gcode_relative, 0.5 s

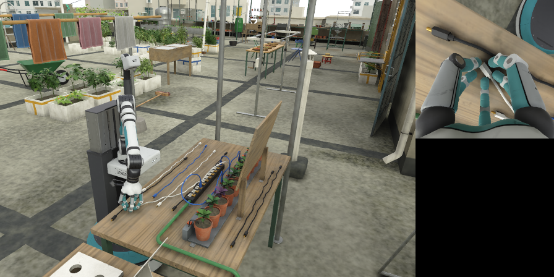R 386 -410 20, -8 -15 -99, 46 87 -17, 31, tips 0 -23 147, 23 -7 147, 14 19 147, -14 19 147, -22 -8 147. Base. Camera 1269 -1428 983, -38 83 -40, 91 42 3

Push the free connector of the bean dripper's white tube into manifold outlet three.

G91 G1 X-0.7 Y0.2 Z-4.6 A0.0 B0.0 C0.0 S31.3
